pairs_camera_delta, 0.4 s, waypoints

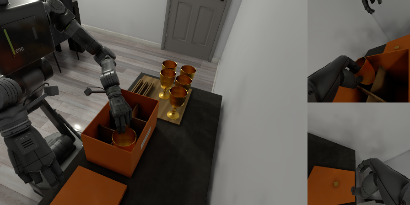R -265 177 503, -9 74 67, 70 52 -48, 52, tips 15 14 124, 24 80 125, 6 80 125, -10 40 66, -22 39 60. L -137 115 814, 13 94 32, -40 -24 88, 0, tips 16 -40 124, 23 -53 125, 7 -53 126, -10 -40 63, -21 -38 55. Base. Camera 826, 9 -74 -67

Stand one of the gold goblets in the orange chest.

R: position x=+0 y=+0 z=+0 rotation rx=-0.1 ry=+0.0 rz=+0.0 grip=+1 thumb thumb_x=+0 thumb_y=+0 thumb_z=+0 index index_x=+0 index_y=-1 index_z=+0 middle middle_x=+0 middle_y=+0 middle_z=+0 ring ring_x=+0 ring_y=+1 ring_z=+0 little little_x=+1 little_y=+0 little_z=+0 | L: position x=-1 y=+7 z=+7 rotation rx=-0.1 ry=+0.0 rz=-0.1 grip=+1 thumb thumb_x=+3 thumb_y=-27 thumb_z=-13 index index_x=-2 index_y=+11 index_z=-5 middle middle_x=-2 middle_y=+16 middle_z=-9 ring ring_x=+0 ring_y=+0 ring_z=+0 little little_x=+0 little_y=+0 little_z=+0 | base forward=+0 left=+0 turn_left=+0.0
